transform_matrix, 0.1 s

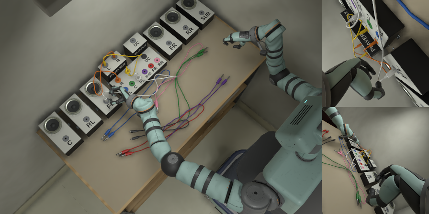R 562 -237 231, 22 13 -97, 83 49 26, 12, tips 14 22 90, 14 57 92, 6 36 62. L 825 272 115, 62 73 -27, -76 65 2, 12, tips 14 -22 90, 14 -57 91, 5 -37 62. Base. Camera 296 486 1421, 23 -24 -94, -73 -68 0
right matrix: -0.505 0.835 0.220 0.562 0.863 0.487 0.133 -0.237 0.003 0.257 -0.966 0.231; gripper: 0.012; thumb: 0.014 0.022 0.090; index: 0.014 0.057 0.092; middle: 0.006 0.036 0.062
left matrix: -0.191 -0.758 0.624 0.825 -0.189 0.652 0.734 0.272 -0.963 0.022 -0.268 0.115; gripper: 0.012; thumb: 0.014 -0.022 0.090; index: 0.014 -0.057 0.091; middle: 0.005 -0.037 0.062
base: 0.000 0.000 0.000

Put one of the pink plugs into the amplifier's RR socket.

right matrix: -0.505 0.835 0.220 0.562 0.863 0.487 0.132 -0.237 0.003 0.257 -0.966 0.231; index: 0.015 0.058 0.092; middle: 0.006 0.037 0.062
left matrix: -0.225 -0.769 0.599 0.798 -0.250 0.640 0.727 0.270 -0.942 0.014 -0.336 0.127; gripper: 0.013; middle: 0.005 -0.037 0.063
